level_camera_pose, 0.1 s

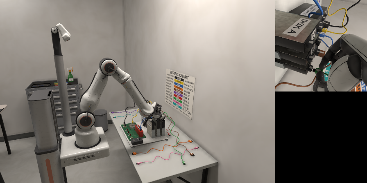R 214 623 1325, 83 47 30, -34 0 94, 0, tips 24 50 155, 26 79 158, 9 64 89, -15 61 79, -31 60 72. Base. Camera 814, 0 29 96, 100 1 0
R554656581583547530466500594000t500500500i500500500m500500500r500500500l500500500 B500500500

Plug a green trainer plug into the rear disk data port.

R553656581583547530466500594000t503518491i503484491m500500499l500500499
